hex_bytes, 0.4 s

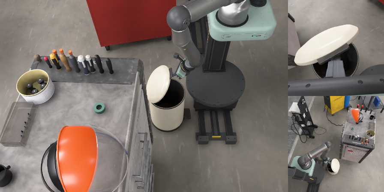R 63 1281 986, -54 81 24, 41 0 91, 0. Base. Camera 1823, -7 83 55, 100 9 0

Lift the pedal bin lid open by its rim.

BF46548697F47E6A2BFFF800800800
